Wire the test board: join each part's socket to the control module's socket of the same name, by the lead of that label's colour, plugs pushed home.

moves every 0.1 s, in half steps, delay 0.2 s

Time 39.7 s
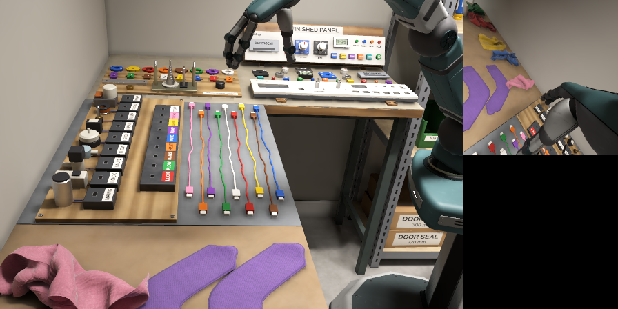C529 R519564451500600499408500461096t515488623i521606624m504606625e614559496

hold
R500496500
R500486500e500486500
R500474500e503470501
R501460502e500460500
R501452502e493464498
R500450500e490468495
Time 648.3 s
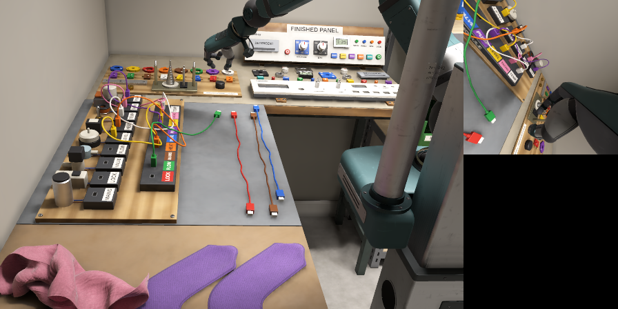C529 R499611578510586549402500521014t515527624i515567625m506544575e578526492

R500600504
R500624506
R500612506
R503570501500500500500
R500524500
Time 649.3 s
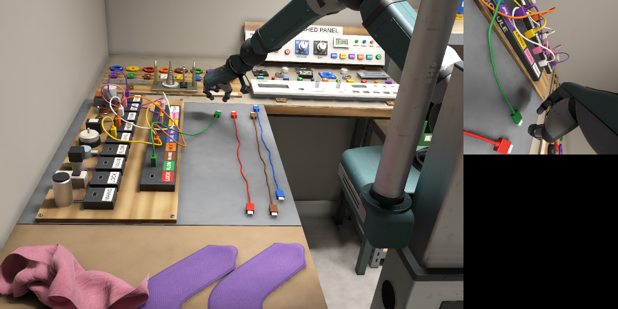C529 R499637579511586549402500521014t515527624i515567625m506544575e571537500

R499534492
R499538492
R498534494
R499526496
R499520498500500500500
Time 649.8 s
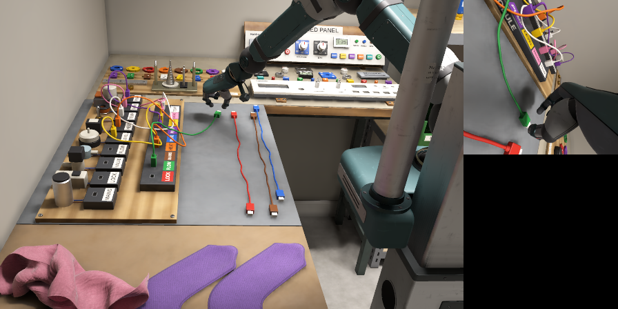C529 R499643578511587549402500521014t515527624i515567625m506544575e569540501

R500514500
R500512500
R502510499
hold
hold
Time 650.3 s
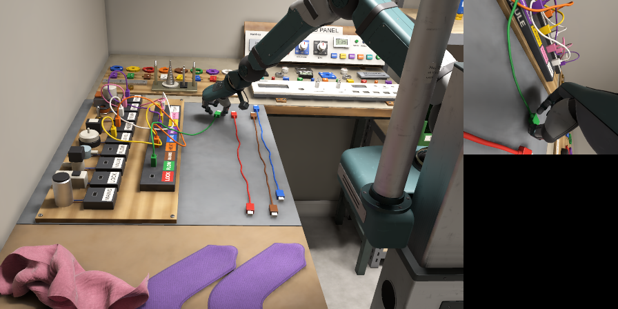C529 R498649578510587549402500521014t515527624i515567625m506544575e568543502

R500500500
hold
Rt500505500i500495500
hold
Rt500505500i500495500
Rt501504500i501495500
Rt501504500i501495500
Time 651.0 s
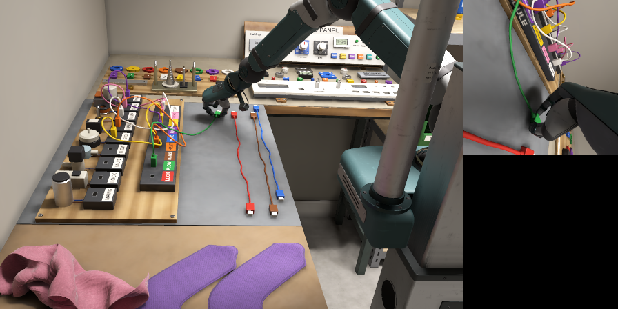C529 R498649578510587549402500521008t515531624i515564625m506544575e568543502

Rt501502499i501497499m500500499
Rt501507498i501492497m500500498
Rt501512496i502487495m500500497
Rt500510497i501490497m500500497
Rt500506499i500495499m500500497
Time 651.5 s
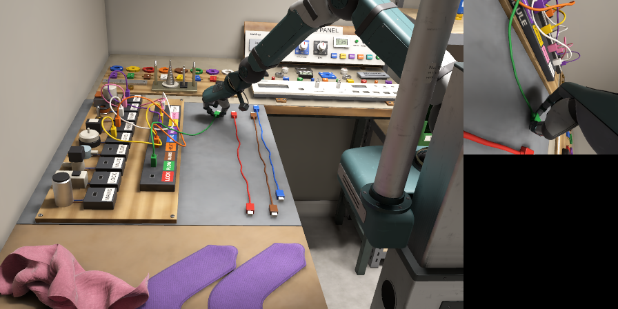C529 R498649578510587549402500521005t515533624i516561625m507544573e568543502

Rm500500497
Rt501506498m500500497
Ri501495498m500500497
hold
R500494500m500500497
R500486500
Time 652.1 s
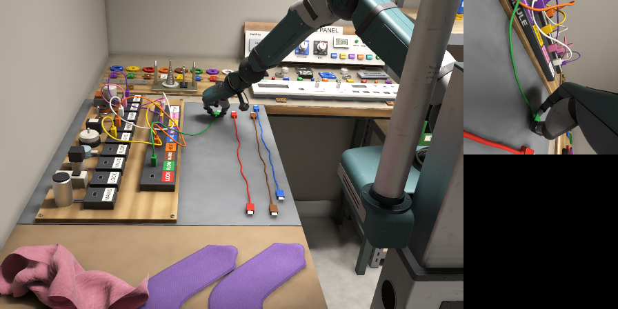C529 R498649578510587549402500521005t515532624i515561625m507544568e568543502

R500472500
R497458499
R485436493500496500500
R470420488500494500500
R454412481500492500500
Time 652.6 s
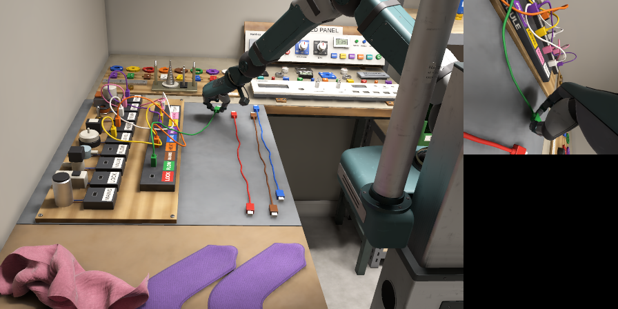C529 R498642577510587549402500521005t515533624i516562625m507544565e570538500

R445414478500492500500
R450428480500492500500
R460444483500494500500
R478468491
hold
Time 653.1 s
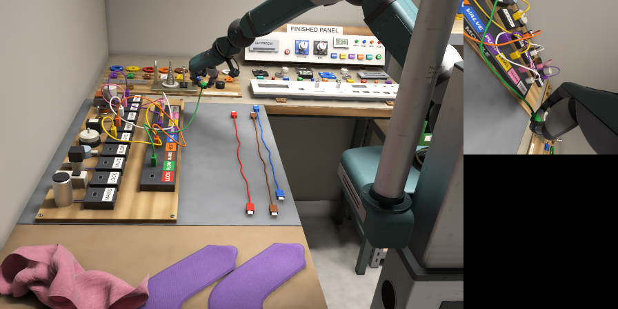C529 R487622573507586550401500514005t515533624i516562625m507544565e570533494

R499500498
hold
hold
B499500500
B492500500
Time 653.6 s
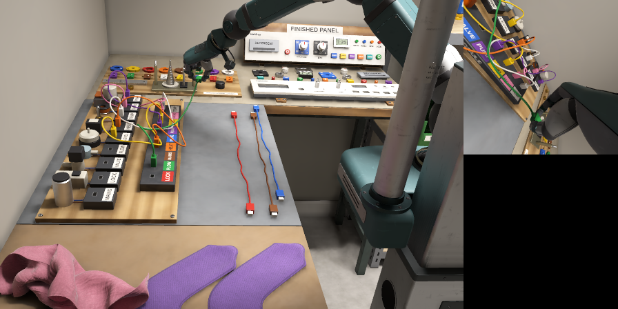C529 R484619572506587550401500513005t515533624i516562625m507544565e570533493

B478500500
B462500500
B451500500
B445500499
B444500499
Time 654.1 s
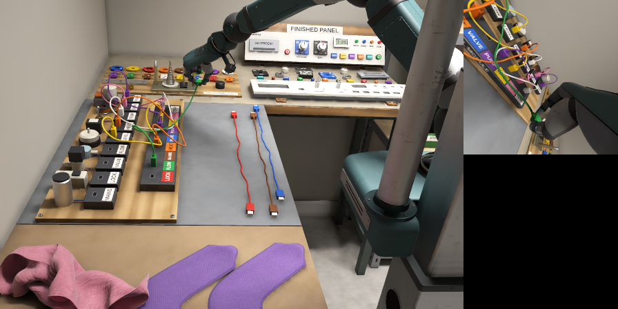C529 R484619560506587549401500513005t515533624i516562625m507544565e570533479

B448500499
B458500500
B472500500
B487500500
hold
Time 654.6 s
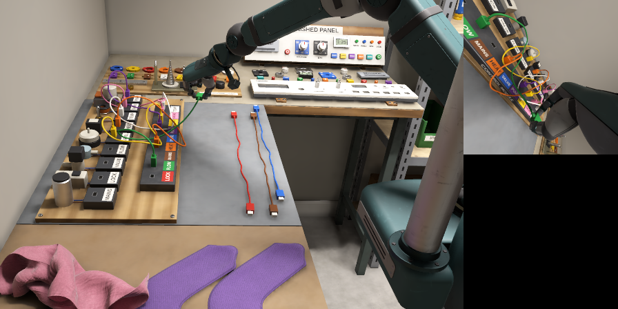C529 R486618535506586550401500513005t515533624i516562625m507544565e572533457

hold
hold
hold
hold
hold
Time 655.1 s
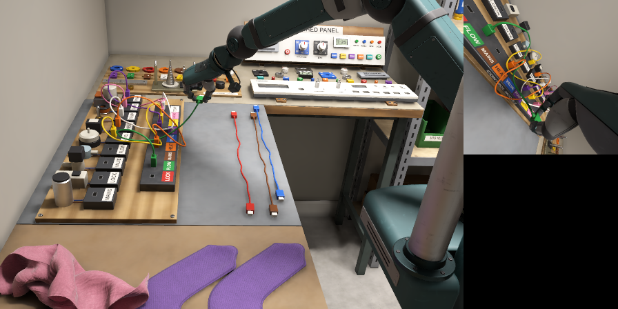C529 R487619533507587550401500513005t515533624i516562625m507544565e572533454

R525500497500502500500
R552500496500506500500
R581498496500508500500
R602498494500510500500
R612500493500512500500i501493499m500500499
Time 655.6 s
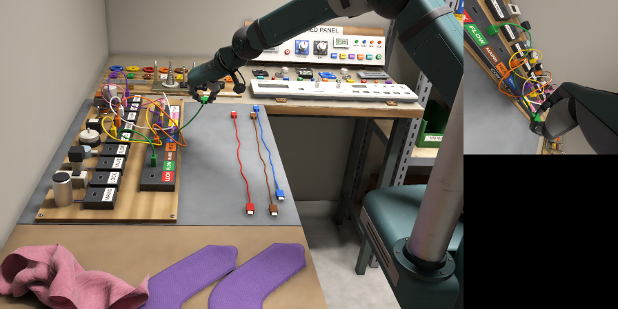C529 R494619532508587549401500516005t515533624i516562625m507544565e577527452

R613500495500514500500t501507498i501492498m500501498
R597500496497512499500t501509497i501490497
R576500498497510499500t501510497i501489496
R543500501t501512496i502488496m500500499
Rt501511497i501490497
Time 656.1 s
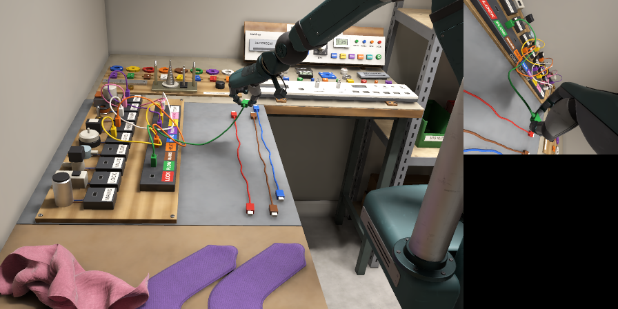C529 R521619530513587548404499526005t515533624i515561625m507545564e590517447

R503500503t501506499i501495499
R503500501500500500500t501505499
Rm500500501
hold
hold
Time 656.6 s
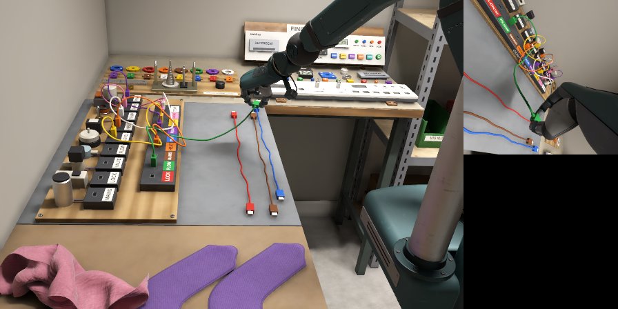C529 R525619530514587548404500528006t515533624i516562625m507545563e591517447

B499500500
B492500500
B478500500
B462500500
B450500500
B444500500
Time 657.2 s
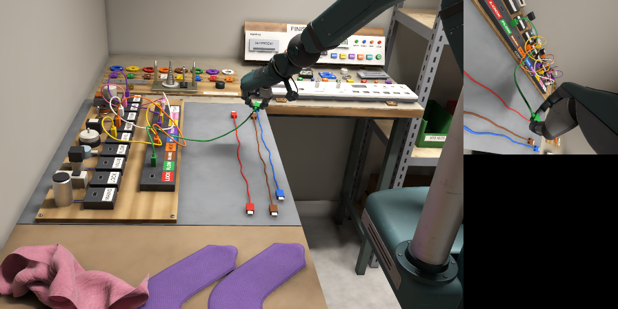C529 R525619525514587548404500528006t515533624i516562626m507545564e591517438

B444500500
B449500500
B459500500
B473500500
B488500501
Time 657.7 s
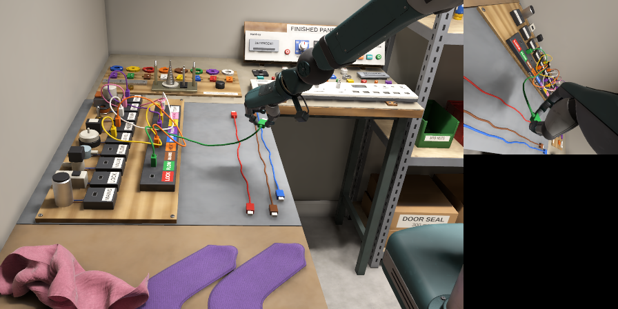C529 R527618498514586548404500528006t516533624i516562626m507545564e593517415

B498500508
B501500521
R497500499 B501500537
B500500551
R499498498 B500500562
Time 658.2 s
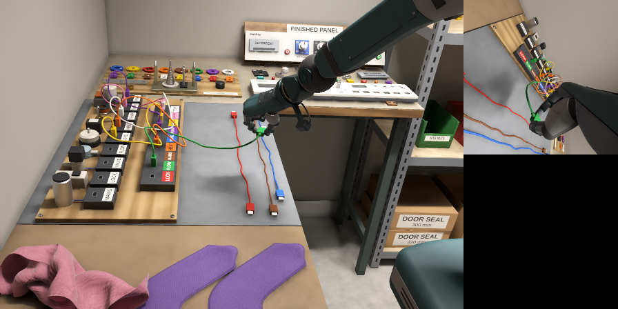C529 R524619489513587548403500526006t516533624i516562626m507545564e592517407

R499500498 B500500568
B500500572
B500500572
B500500569
B500500561
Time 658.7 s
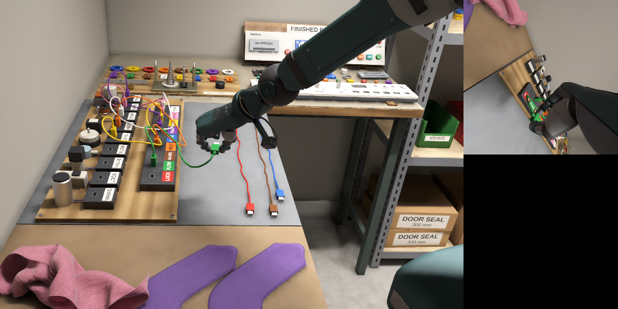C529 R496619461501587550400500503006t516533624i516562626m507545564e582517398

B500500551
R500498500 B500500538
B500500524
R501500502 B500500510
R501500504
